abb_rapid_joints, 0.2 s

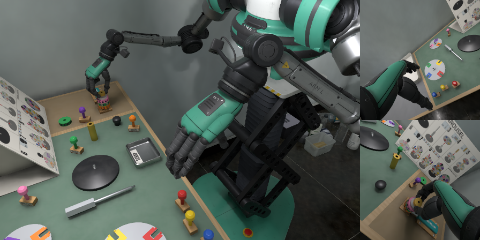R joints 11 35 3 99 41 -70 -9, 509 -359 82, 0 -1 -100, 98 19 0, 17, tips 15 30 124, 23 64 125, 5 60 125, -10 43 56, -22 42 51. L joints 23 56 -5 128 50 -92 33, 447 288 269, 0 0 -100, -100 0 0, 96, tips 15 12 123, 21 -106 124, 4 -106 125, -12 -107 122, -28 -104 102. Torso joints 317. Base. Camera 648 613 640, -35 -71 -60, -89 46 -2
T_ROB_R: MoveAbsJ [11.2,34.8,3.1,98.6,40.7,-70.2,-9.0], vmax, fine, tool0;
T_ROB_R: g_MoveTo 17.3;
T_ROB_R: Set_thumb [14.8,29.9,123.8];
T_ROB_R: Set_index [23.4,64.0,125.4];
T_ROB_R: Set_middle [5.4,60.3,124.6];
T_ROB_R: Set_ring [-10.2,42.7,55.9];
T_ROB_R: Set_little [-21.9,41.6,51.0];
T_ROB_L: MoveAbsJ [23.2,56.3,-4.7,127.6,50.4,-92.4,33.0], vmax, fine, tool0;
T_ROB_L: g_MoveTo 96.0;
T_ROB_L: Set_thumb [15.1,12.0,123.1];
T_ROB_L: Set_index [21.1,-105.7,124.2];
T_ROB_L: Set_middle [4.0,-106.2,125.3];
T_ROB_L: Set_ring [-12.5,-106.9,121.5];
T_ROB_L: Set_little [-28.1,-104.4,102.2];
Set_torso [316.6];
Set_base [0.0,0.0,0.0];

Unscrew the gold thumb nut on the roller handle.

T_ROB_R: MoveAbsJ [18.8,39.1,0.2,86.3,63.3,-74.9,-42.9], vmax, fine, tool0;
T_ROB_R: g_MoveTo 2.5;
T_ROB_R: Set_thumb [15.4,45.9,118.9];
T_ROB_R: Set_index [22.0,53.7,122.4];
T_ROB_R: Set_middle [5.4,53.9,122.1];
T_ROB_R: Set_ring [-10.2,43.6,55.4];
T_ROB_R: Set_little [-21.6,42.0,51.2];
T_ROB_L: MoveAbsJ [23.3,56.4,-4.7,127.5,50.5,-92.4,33.0], vmax, fine, tool0;
Set_base [-0.1,0.1,0.0];
